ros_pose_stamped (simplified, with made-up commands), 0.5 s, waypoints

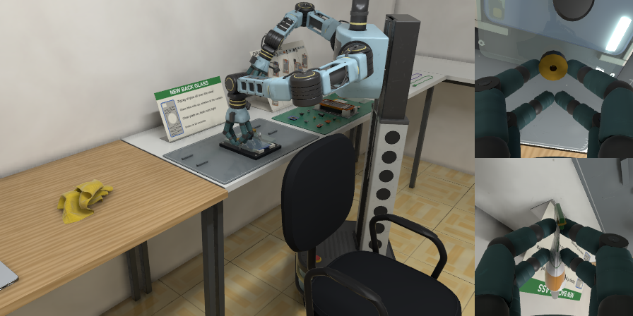R 466 -137 152, 44 16 -88, -40 92 -4, 0, tips 19 -4 129, 19 9 129, -19 13 129, -19 -11 130. L 474 250 52, -1 0 -100, -93 37 0, 22, tips 19 18 131, 19 -19 131, -19 -7 127, -19 9 128. Base. Camera 301 1732 685, 11 -90 -43, -99 -12 0
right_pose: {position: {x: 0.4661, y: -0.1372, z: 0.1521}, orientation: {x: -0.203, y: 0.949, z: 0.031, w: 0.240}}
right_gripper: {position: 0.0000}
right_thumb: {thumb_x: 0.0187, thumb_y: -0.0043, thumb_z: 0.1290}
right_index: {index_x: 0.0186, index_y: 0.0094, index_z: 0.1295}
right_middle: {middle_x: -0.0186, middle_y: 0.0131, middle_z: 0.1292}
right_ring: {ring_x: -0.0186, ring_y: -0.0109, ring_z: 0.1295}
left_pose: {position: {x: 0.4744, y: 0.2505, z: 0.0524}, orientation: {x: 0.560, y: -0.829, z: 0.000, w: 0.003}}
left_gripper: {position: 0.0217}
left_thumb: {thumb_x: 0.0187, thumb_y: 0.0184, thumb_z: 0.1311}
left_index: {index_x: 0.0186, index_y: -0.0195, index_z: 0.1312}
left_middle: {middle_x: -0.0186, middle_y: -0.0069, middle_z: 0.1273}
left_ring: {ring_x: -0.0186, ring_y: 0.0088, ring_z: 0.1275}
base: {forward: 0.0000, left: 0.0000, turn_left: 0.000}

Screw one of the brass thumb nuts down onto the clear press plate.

right_pose: {position: {x: 0.4661, y: -0.1376, z: 0.1521}, orientation: {x: -0.202, y: 0.949, z: 0.031, w: 0.240}}
right_thumb: {thumb_x: 0.0178, thumb_y: 0.0057, thumb_z: 0.1230}
right_index: {index_x: 0.0196, index_y: -0.0058, index_z: 0.1224}
right_middle: {middle_x: -0.0176, middle_y: -0.0059, middle_z: 0.1202}
right_ring: {ring_x: -0.0176, ring_y: 0.0071, ring_z: 0.1205}
left_pose: {position: {x: 0.4766, y: 0.2488, z: 0.0525}, orientation: {x: 0.481, y: -0.877, z: 0.000, w: 0.002}}
left_gripper: {position: 0.0355}
left_thumb: {thumb_x: 0.0187, thumb_y: 0.0253, thumb_z: 0.1307}
left_index: {index_x: 0.0186, index_y: -0.0253, index_z: 0.1308}
left_middle: {middle_x: -0.0186, middle_y: -0.0204, middle_z: 0.1299}
left_ring: {ring_x: -0.0186, ring_y: 0.0211, ring_z: 0.1302}
base: {forward: 0.0001, left: 0.0000, turn_left: 0.000}
